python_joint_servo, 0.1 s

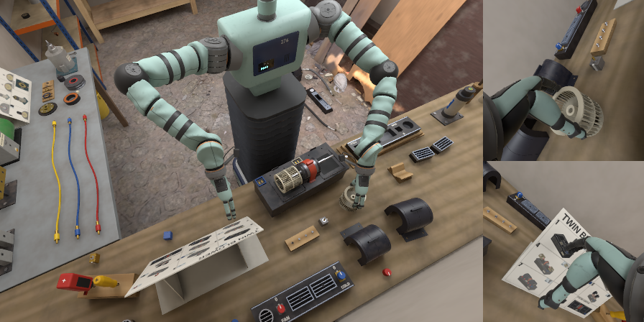R joints 102 91 -120 115 67 -46 88, 471 -382 241, 0 1 -100, 98 -17 0, 81, tips 12 -16 100, 18 95 101, 3 96 102. L joints 71 32 -87 65 70 -38 46, 597 75 82, 0 -1 -100, -88 47 0, 73, tips 13 7 104, 18 -78 106, 3 -79 105. Torso joints 337. Base. Camera 810 -424 992, -52 16 -84, 41 91 -8
right.servo_j([1.772, 1.590, -2.091, 2.016, 1.170, -0.807, 1.529])
right.gripper.move(0.081)
right.move_thumb(0.012, -0.016, 0.100)
right.move_index(0.018, 0.095, 0.101)
right.move_middle(0.003, 0.096, 0.102)
left.servo_j([1.237, 0.554, -1.511, 1.133, 1.224, -0.662, 0.806])
left.gripper.move(0.073)
left.move_thumb(0.013, 0.007, 0.104)
left.move_index(0.018, -0.078, 0.106)
left.move_middle(0.003, -0.079, 0.105)
torso.move(0.337)
base.move(0.000, 0.000, 0.000)

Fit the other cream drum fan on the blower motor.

right.servo_j([1.771, 1.592, -2.091, 2.018, 1.167, -0.807, 1.530])
right.move_thumb(0.013, -0.016, 0.100)
right.move_middle(0.003, 0.095, 0.102)
left.servo_j([1.257, 0.580, -1.503, 1.176, 1.241, -0.695, 0.825])
left.gripper.move(0.059)
left.move_thumb(0.013, -0.021, 0.107)
left.move_index(0.017, -0.060, 0.105)
left.move_middle(0.004, -0.063, 0.103)
